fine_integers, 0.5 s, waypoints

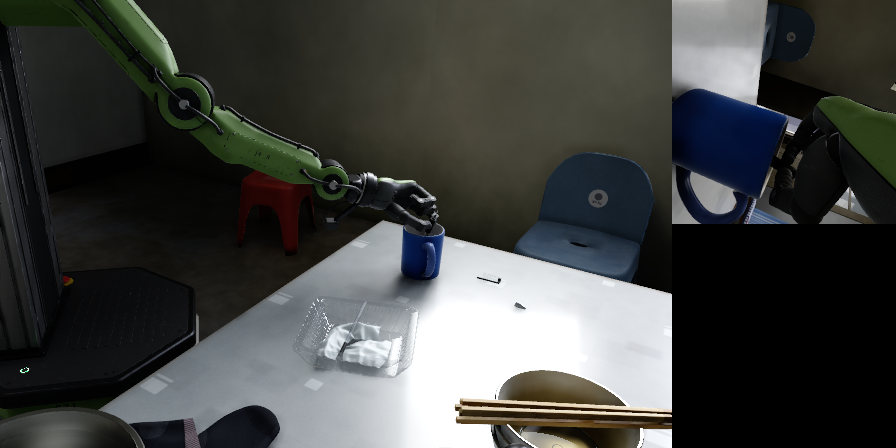R 717 -289 553, 67 -65 -36, 70 72 0, 0, tips 18 35 106, 19 55 107, 6 45 63, -10 43 56. Camera 298 -1217 973, 22 90 -39, 97 -22 3
71678,-28888,55348,7412,18300,-5143,11,1792,3502,10552,1870,5537,10749,623,4489,6295,-992,4265,5565

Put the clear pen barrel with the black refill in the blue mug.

71681,-28885,55376,7449,18381,-5172,671,1781,2983,10570,1809,6066,10782,623,4495,6293,-990,4269,5558
